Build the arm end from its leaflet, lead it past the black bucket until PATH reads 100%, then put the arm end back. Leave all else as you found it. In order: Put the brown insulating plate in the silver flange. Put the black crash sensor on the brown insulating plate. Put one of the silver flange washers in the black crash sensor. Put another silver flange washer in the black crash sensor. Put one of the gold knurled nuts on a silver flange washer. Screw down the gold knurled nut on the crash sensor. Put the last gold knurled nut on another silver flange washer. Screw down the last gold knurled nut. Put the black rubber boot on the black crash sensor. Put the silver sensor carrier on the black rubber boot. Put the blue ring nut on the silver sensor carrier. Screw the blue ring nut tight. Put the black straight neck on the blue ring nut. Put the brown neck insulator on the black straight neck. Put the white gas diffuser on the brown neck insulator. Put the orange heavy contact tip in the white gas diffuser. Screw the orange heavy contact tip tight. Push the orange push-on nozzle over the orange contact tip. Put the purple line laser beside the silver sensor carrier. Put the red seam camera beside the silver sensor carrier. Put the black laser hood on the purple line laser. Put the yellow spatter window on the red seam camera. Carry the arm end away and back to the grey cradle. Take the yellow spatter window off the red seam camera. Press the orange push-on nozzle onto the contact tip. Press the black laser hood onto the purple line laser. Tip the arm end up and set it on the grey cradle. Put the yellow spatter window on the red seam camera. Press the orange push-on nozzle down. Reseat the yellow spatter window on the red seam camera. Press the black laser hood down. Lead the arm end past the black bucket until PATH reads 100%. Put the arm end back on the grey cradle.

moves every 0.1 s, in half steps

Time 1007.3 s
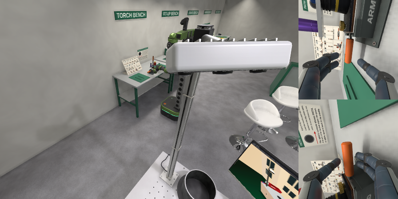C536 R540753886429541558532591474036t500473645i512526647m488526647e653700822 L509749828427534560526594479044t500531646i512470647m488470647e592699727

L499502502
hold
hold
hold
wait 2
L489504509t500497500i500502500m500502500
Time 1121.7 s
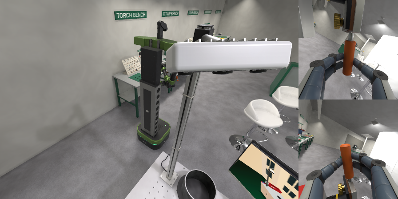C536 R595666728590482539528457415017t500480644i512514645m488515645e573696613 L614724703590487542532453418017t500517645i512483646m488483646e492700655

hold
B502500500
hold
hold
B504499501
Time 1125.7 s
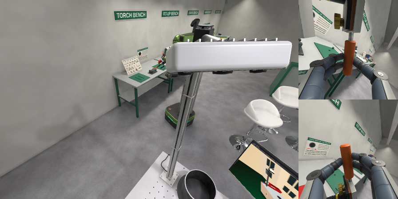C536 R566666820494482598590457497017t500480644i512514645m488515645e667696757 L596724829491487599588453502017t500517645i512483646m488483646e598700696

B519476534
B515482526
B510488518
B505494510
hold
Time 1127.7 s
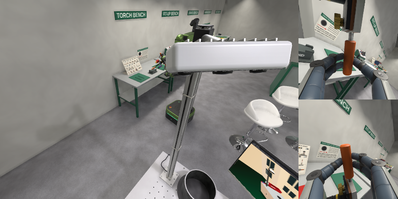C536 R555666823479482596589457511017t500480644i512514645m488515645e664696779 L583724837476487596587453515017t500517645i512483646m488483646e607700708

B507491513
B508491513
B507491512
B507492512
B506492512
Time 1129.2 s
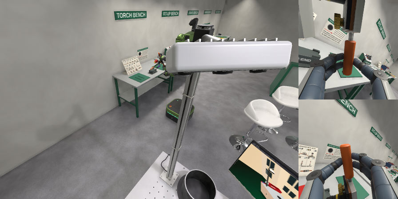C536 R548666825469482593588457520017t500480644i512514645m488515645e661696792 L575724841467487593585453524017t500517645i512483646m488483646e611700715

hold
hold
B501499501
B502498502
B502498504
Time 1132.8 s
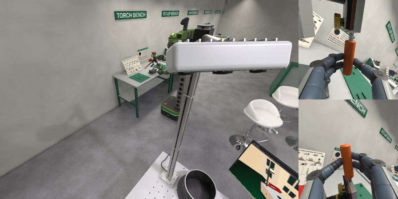C536 R519666840463481591586457526017t500480644i512514645m488515645e634696816 L545724858460487591583453529017t500518645i512484646m488484646e589700735

hold
hold
hold
hold
hold
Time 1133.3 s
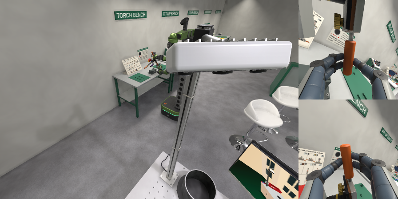C536 R518666841463482591586456526017t500480644i512514645m488515645e633696816 L543724859460487591583453530017t500518645i512484646m488483646e589700736

hold
hold
Rm500477489
hold
hold
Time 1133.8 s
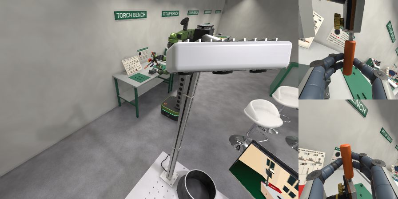C536 R518666841463482591586456526017t500480644i512514645m488515645e633696816 L544724859460487591583453530017t500518645i512484646m488483646e589700736

hold
hold
R510490502497498505500 L499500494497500505500
R514486507492498509500 L494504491492498509500
R518484513488498514500 L487508486488498514500t500471486i500525488
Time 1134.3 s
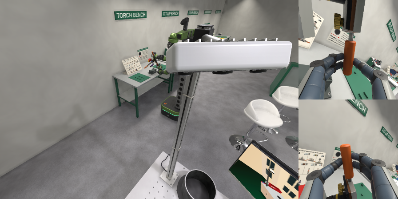C536 R519666842463483591587459528017t500480644i512514645m488514645e634697816 L543725859460488591584455531017t500518645i512484646m488483646e589700736

R521482515486498517500 L486508485486498517500
R523482516485498519500 L485508483485498519500
R523484516485498519500 L484508481483498517500
R525484517484498520500 L482506480482498519500
R526484518484498520500 L480506479482496519500
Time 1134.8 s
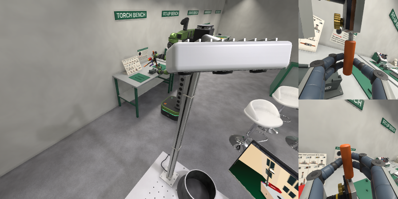C536 R522664845463489592590472533017t500480644i512514645m488515645e637697818 L540727856460493592588469536017t500518645i512484646m488484646e591700733

R528484519482498522500 L479506478481496521500
R530486521482498522500 L479506478481496521500
R530486521481496524500 L479504478480496522500
R530488523480496522500 L477502477480496522500
R530490523478496524500 L477502474480496522500
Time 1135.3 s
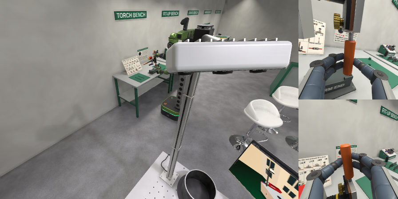C536 R527663849462495592592489537017t500480644i512514645m488515645e642698819 L535729852459499591590486541017t500518645i512484646m488484646e593700731

R530490523478498524500 L475500473480496522500
R532492524478498524500 L475500473478496524500
R532494524478498524500 L475496473478496524500
R533496526477498526500 L473496472477496526500
R533498526479498527500 L473494472477496526500
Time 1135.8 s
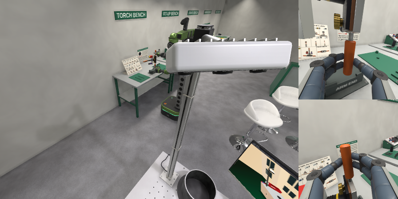C536 R532663853461503592592509539017t500480644i512514645m488515645e647699821 L530729847457506590590506543017t500518645i512484646m488484646e595699729

R532498527479496527500 L473492472477496526500
R532500527479496527500 L473488472476496525500
R532502527476496527500 L473488469476496525500
R533504526476498527500 L473484469476494527500
R533508526476498527500 L474484470476494527500
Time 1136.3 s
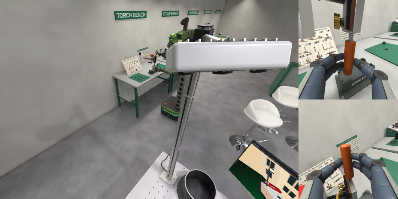C536 R537665858457510590587530538017t500480644i512514645m488515645e654700823 L525728842453512588586527542017t500518645i512484646m488484646e598699728

R532510527476498527500 L473482472476494527500
R529516528476496527500 L473484472476496527500
R529522528476496527500 L472486473476496527500
R528530529476496527500 L471490475476496527500
R526538530476496527500 L472494478476496527500
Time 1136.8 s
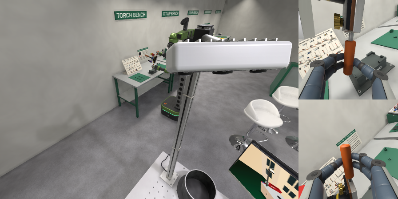C536 R541670863453516587580550534017t500480644i512514645m488515645e662700823 L519726837449517584579548538017t500518645i512484645m488484646e599699728

R523546533476498527500 L472500481476496527500
R520554534476498527500 L473504483476494527500
R518562534475498526500 L471508485476494527500t500470484m500524488
R516568533475496526500 L473512486476494527500
R515574535475496526500 L472514488476496527500
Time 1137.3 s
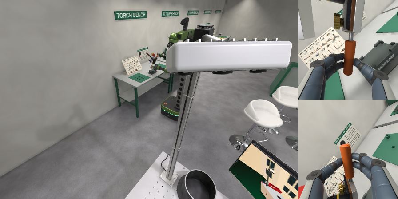C536 R544681869448521583569568526017t500481644i512514645m488515645e669699822 L514729834444521580568566531017t500519645i512484645m488485645e599699728

R515580535476498527500t500529486m500476488 L472516491476496527500
R512584532476498527500 L473518493476496527500
R509586533476498527500 L475520495476496527500
R507590532477498526500 L476520496476496527500
R507590532477498526500 L477520498477496526500
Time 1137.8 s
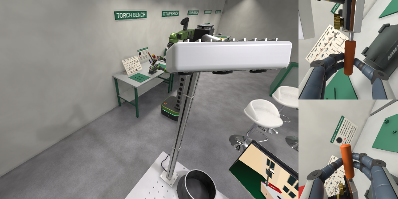C536 R545697875443524578556581516017t500482644i512515645m488516645e672699821 L509734833438523575555581521017t500519645i512485645m488485645e597699729

R506592531477498526500 L478520500479496527500
R504592529477496526500 L479520502479496527500
R502592528477496526500 L482520502480498525500
R502590526478498524500 L483518503478498524500t500469484i500523489m500523489
R500586524478498524500t500527487i500476488m500474487 L485518504480498522500
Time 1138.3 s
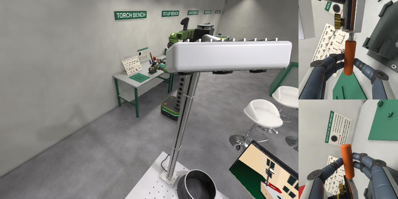C536 R544715881437525573542590505017t500482644i512516645m488516645e670699820 L504739834433523571542590509017t500519645i512485645m488485645e595699731

R500584522480498522500 L485516504480496522500
R498580520480498522500 L488514504481496524500
R497576518481498521500 L491510503482496522500
R497568515481498521500 L492506504482498522500
R496562512482498519500 L493504503482498519500
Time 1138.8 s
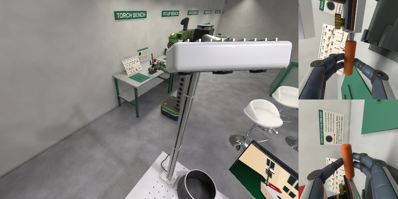C536 R543731885432525569529595494017t500482644i512516645m488516645e663700821 L501742835428522566528596499017t500519645i512485645m488485645e592700732

R498556510482498519500 L495500504482498519500
R497550508483498517500 L499496502485498519500
R498538506484498516500 L500490500486498517500
R499528502488498514500 L503486499488498514500
R500516500490498510500 L503486499490498510500
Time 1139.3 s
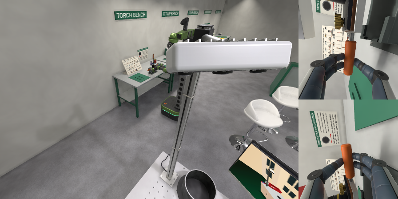C536 R542740886428525565519597484017t500482644i512516645m488517645e657700823 L500742835425521563518598489017t500519645i512485645m488485645e591700733

R501510498 L503488499
R501504498497500505500
R501498498498500503500
L504494498499500502500
hold
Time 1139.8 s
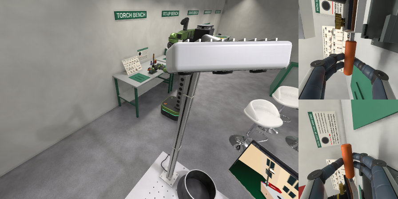C536 R542742887428524565517597482017t500482644i512516645m488517645e655700824 L500741835425521562516598487017t500519645i512485645m488485645e591700734

hold
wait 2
R501502498 L501502498
R499508497498500499500 L501510498
R499516497 L500516500
R499518497 L500518500498500499500
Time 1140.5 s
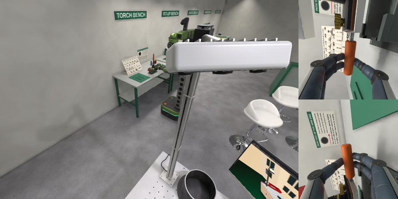C536 R542743887428525564517597482017t500482644i512516645m488517645e655700824 L500743835425521562516598487017t500519645i512485645m488485645e591700734

R501520496498500499500t500525488i500475488m500473486 L500518500
R501518496498502499500 L501518498
R501516496 L501516498499502497500t500468483i500522490m500522490
R499512497498500499500 L501514498
R501508496498500499500 L501510498
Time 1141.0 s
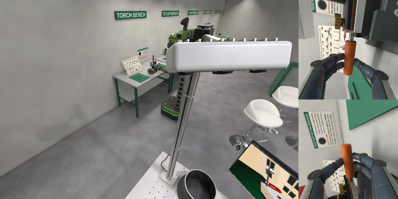C536 R542748887428527565518596481017t500482644i512516646m488517645e652700825 L500747835425522562517597486017t500519645i512485645m488485645e590700735

R502504497
R502502497 L503500499500500500500
L503498499
hold
hold
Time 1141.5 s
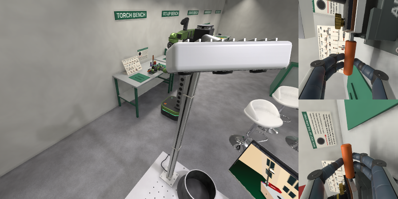C536 R541749886429527564519596480017t500482644i512516645m488517645e651700825 L499749835425523563518597485017t500519645i512485645m488485645e589700735

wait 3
R502496497 L504498498
R504500498 L506500499
R504502498 L506504499
R504504498 L504504498
R502504497 L503504499
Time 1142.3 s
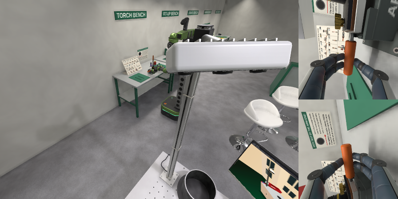C536 R542750886429527564519596480017t500482644i512516645m488517645e651700825 L500750835425523563518597485017t500519645i512485645m488485645e589700736

R502504497 L503504499
R501502498 L503502499
R501502498 L504502498
hold
hold
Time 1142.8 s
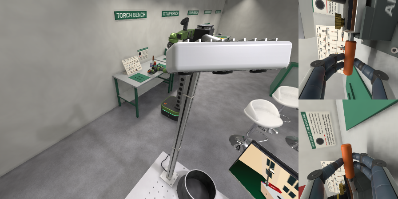C536 R541752887429527564519596480017t500482644i512516645m488517645e649699826 L500751835425523563517597485017t500519645i512485645m488485645e589700736

hold
hold
hold
hold
hold
R502496497 L504498498
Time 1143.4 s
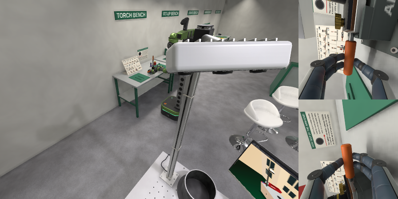C536 R541752887429527564519596480017t500482644i512516645m488517645e649699826 L500751835425523562518597485017t500519645i512485645m488485645e589700736

R502500497 L504500498
R502502497 L504504498
R502504497 L504504498
R502504497 L504504498
R502502497t500525489i500474487m500472485 L503502499
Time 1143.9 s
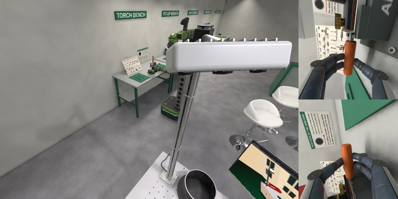C536 R541753887429527564519596480017t500482644i512516645m488517645e648699826 L500753835425523562518597485017t500519645i512485645m488485646e589700736

R504500498 L503502499
hold
R502500497
L504500498t500468482i500522490m500522490
hold
hold
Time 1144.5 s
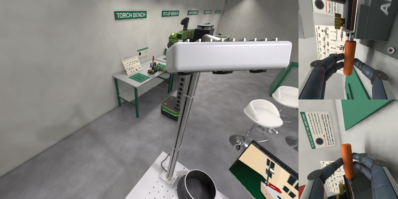C536 R541754886428527565518596480017t500482644i512516645m488516645e647699826 L500753835425522563517597486017t500519645i512485645m488485646e589700736

R501504498t500520492i500481491m500479490 Lt500475488i500517493m500517493
Rt500507498i500493498m500492498 Lt500491497i500506498m500506498
Rt500499500i500501500m500501500 Lt500501500i500499500m500499500
Rt500498500i500502500m500502500 Lt500502500i500498500m500498500
Rt500497500i500503500m500503500 L503502499t500503500i500497500m500497500
